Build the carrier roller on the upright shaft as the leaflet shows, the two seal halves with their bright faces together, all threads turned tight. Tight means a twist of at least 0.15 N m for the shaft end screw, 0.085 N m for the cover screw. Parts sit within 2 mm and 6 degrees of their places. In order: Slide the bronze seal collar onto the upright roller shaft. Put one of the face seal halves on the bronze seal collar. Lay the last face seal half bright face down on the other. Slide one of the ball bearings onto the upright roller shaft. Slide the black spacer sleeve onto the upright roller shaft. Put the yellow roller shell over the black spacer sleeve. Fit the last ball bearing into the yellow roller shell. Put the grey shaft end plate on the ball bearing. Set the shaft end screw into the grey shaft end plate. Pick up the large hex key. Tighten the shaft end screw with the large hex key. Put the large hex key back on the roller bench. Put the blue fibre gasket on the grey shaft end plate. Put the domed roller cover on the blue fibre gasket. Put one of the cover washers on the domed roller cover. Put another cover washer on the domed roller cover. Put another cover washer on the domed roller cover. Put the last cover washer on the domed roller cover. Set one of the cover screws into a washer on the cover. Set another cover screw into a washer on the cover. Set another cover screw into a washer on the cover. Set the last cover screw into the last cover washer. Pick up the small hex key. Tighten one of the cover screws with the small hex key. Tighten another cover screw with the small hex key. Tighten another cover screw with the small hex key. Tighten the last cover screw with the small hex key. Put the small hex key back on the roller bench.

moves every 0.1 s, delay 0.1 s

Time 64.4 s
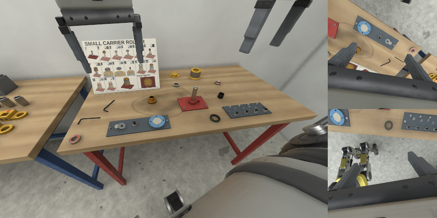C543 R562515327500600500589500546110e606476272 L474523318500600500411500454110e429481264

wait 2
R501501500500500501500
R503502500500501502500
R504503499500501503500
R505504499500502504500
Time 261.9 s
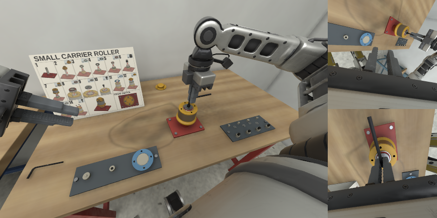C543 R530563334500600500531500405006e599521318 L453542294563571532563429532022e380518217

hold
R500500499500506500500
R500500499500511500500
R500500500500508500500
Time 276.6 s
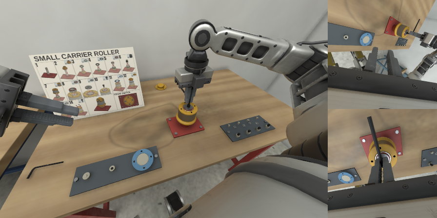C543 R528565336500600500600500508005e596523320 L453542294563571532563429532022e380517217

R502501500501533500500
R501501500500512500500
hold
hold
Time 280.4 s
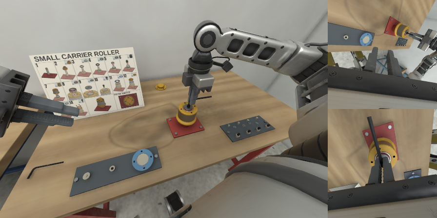C543 R530565334500600499522499402006e599524318 L453542294563571532563429532022e380517217

hold
R500500500
hold
R500500500500499500490
R500500500500497500500
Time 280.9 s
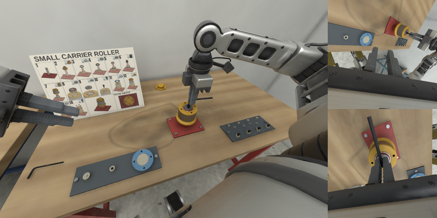C543 R530565334500600499517500402006e599524318 L453542294563571532563429532022e380517217

R500499501500495500500
R500499500500496500500
hold
R500500500
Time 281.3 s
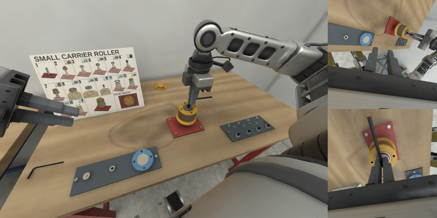C543 R530565334500600499522500402005e599524318 L453542294563571532563429532022e380517217

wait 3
R500496500
R500493500500496500500e499495500
R499494502500478500500e499496501
R499497503500458500500e497499502
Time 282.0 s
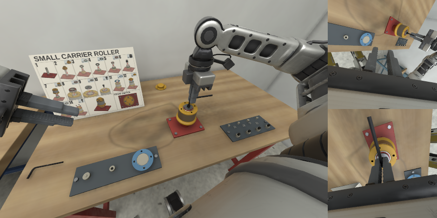C543 R530562334500600500535500406005e598522318 L453542294563571532563429532022e380517217

R498500503500447500500
R497500503500444500500
R496500502500443500500
R496500501500442500500e498499502
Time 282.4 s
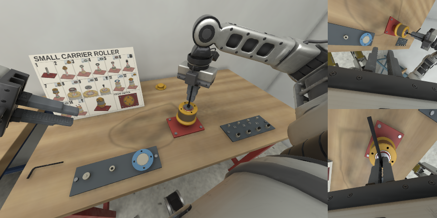C543 R529563335500600500592500461005e597523320 L453542294563571532563429532022e380517217

R496500501500442500500e498498502
R496500500500442500500
R496501499500442500500
R497500498500446500500
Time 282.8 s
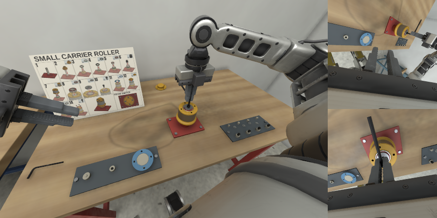C543 R527563335500600500590500544005e596523321 L453542294563571532563429532022e380517217

R498501499500466500500
R499503500
R500505500500500500500
R500505500500503500500
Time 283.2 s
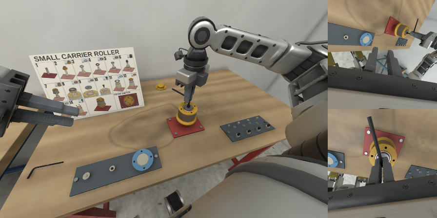C543 R526564335500600500573500568005e595524321 L453542294563571532563429532022e380517217

R501505500500505500500
R501505500500506500500
R501505500499505500500
hold
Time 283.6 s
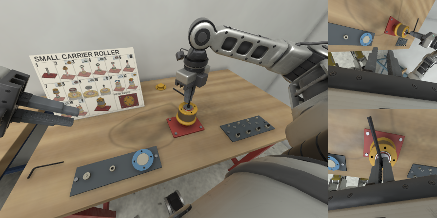C543 R526564335500600501577500563005e595524321 L453542294563571532563429532022e380517217

hold
R500501499
R500498499
R500497499500497500500
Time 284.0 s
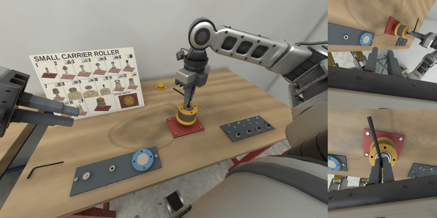C544 R526564335500600500578500563005e595524321 L453542294563571532563429532022e380517216

R500497499500495500500
R500500500
R500502500
R500504500500502500500
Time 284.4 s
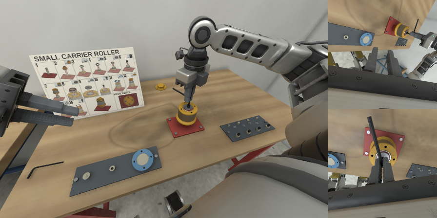C543 R526563335500600500575500566005e595524321 L453542294563571532563429532022e380517217

R500505500501504500500
R500504501500505500500
R500503501500506500500
hold
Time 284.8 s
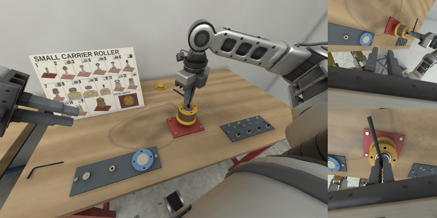C543 R526565335500600500579500561005e595524321 L453542294563571532563429532022e380517217

hold
R501500501500508500506
R501500501500517500500
R501500501500520500500e503497498
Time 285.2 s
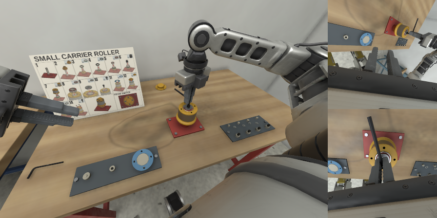C543 R527565335501600500587500550006e596524321 L453542294563571532563429532022e380517217

R501500501500520500500
R501500501500519500500
R502500501501519500500
R502500501501519500500
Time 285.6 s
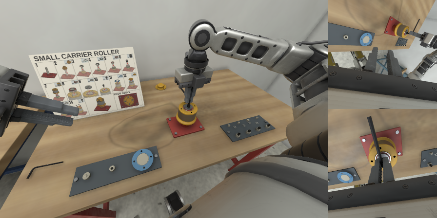C543 R527565336500600500597500523006e596523320 L453542294563571532563429532022e380517217

R501500501500517500500
R501500501500510500500
hold
hold
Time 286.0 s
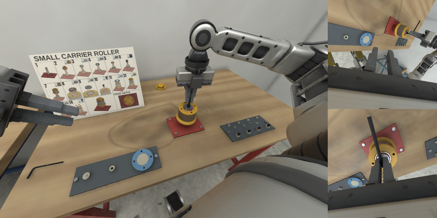C543 R528565336500600500600500507006e596524320 L453542294563571532563429532022e380517217

R501500500500506500500
R501500500500511500500
R501500500500508500500
hold
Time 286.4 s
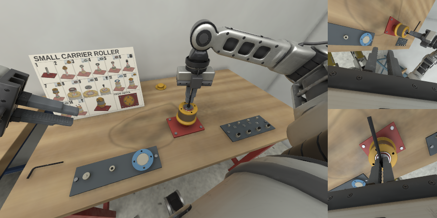C543 R528565336500600500600500496006e597524320 L453542294563571532563429532022e380517217

hold
R501500500500506500500
R501500500500511500500
R501500500501508499500
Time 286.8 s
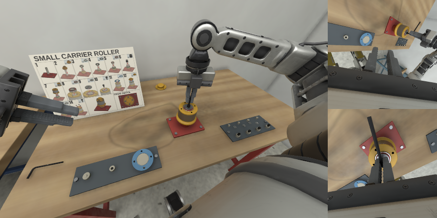C543 R528565336500600500599500488006e597524320 L453542294563571532563429532022e380517217

hold
R500500501500500500500
hold
hold
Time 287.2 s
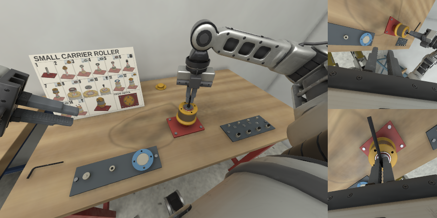C543 R528565336500600500599500486006e597524320 L453542294563571532563429532022e380517217

R501500500500506500500
R501500500500511500500
R501500500501508500500
hold
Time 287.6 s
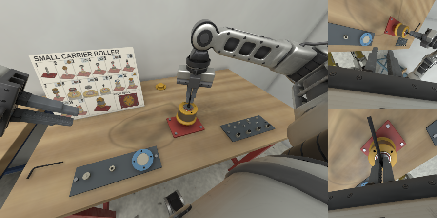C543 R528565336500600500597500476006e597524319 L453542294563571532563429532022e380517217

hold
R501500500500506499500
R501500500500511499500
R501500500500508500500
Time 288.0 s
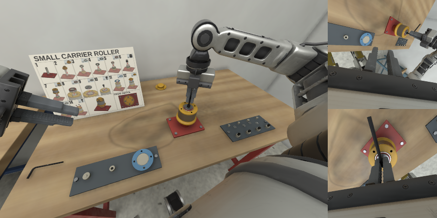C543 R529565335501600500595500468006e597524320 L453542294563571532563429532022e380517217

hold
hold
R501500500500510500500
R502499500500519500500
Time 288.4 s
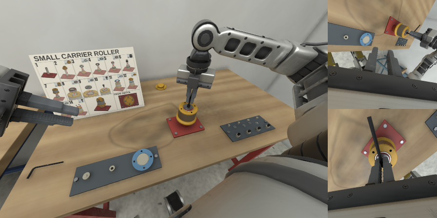C543 R529565335500600500592500460006e598524319 L453542294563571532563429532022e380517217

R502499500500523499500e501496499
R502500500500523499500
R501500499500522500500
R501500499500520500500
